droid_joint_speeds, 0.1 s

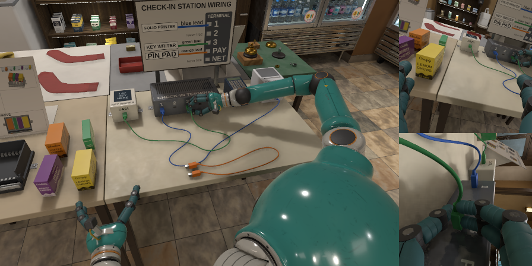R joints 100 80 -87 98 -140 -6 -129, 682 -169 58, 67 68 -28, 19 21 96, 4, tips 0 -22 149, 12 -2 137, -12 0 140. L joints -8 53 46 141 -90 32 -92, 433 330 139, 87 -48 -11, -45 -87 21, 126, tips 0 75 145, 12 -74 147, -12 -74 147. Torso joints 372. Base. Camera 7 422 721, 53 -52 -67, -68 -73 3

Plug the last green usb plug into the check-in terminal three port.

[-0.29, 0.00, 0.39, 0.06, 0.06, 0.22, -0.24, 1.00, 0.000, 0.000, 0.000, 0.000, 0.019, 0.013, 0.000, 0.035, 0.023, 0.00, 0.01, 0.00, 0.01, -0.02, 0.00, 0.02, 0.00, 0.000, 0.000, 0.000, 0.000, 0.000, 0.000, 0.000, 0.000, 0.000, 0.000, 0.000, 0.000, 0.00]
